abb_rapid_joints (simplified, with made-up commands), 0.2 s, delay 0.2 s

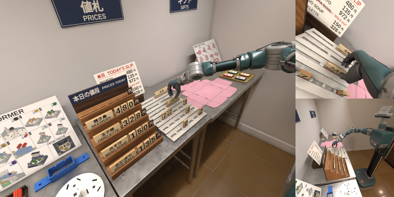R joints 79 59 -94 96 47 -47 56, 635 -255 68, 11 0 -99, 99 0 11, 22, tips 15 28 124, 23 65 126, 6 65 125, -10 40 66, -21 39 60. Torso joints 689. Base. Camera 152 292 519, 68 -49 -54, -63 -77 -9
MoveAbsJ [79.3,58.7,-93.9,96.3,46.6,-47.2,56.1], v10, fine, tool0;
g_MoveTo 21.7;
Set_thumb [15.0,28.5,124.3];
Set_index [23.4,65.0,125.5];
Set_middle [6.1,65.3,125.0];
Set_ring [-10.0,40.2,66.0];
Set_little [-21.0,39.4,59.7];
Set_torso [689.4];
Set_base [0.0,0.0,0.0];

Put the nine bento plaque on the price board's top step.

MoveAbsJ [78.8,58.7,-93.9,96.2,45.9,-46.8,56.5], v10, fine, tool0;
g_MoveTo 22.2;
Set_thumb [15.0,27.9,125.0];
Set_middle [6.1,65.6,125.8];
Set_ring [-10.0,40.1,65.9];
Set_little [-21.6,39.4,59.1];
Set_base [0.1,-0.2,0.0];
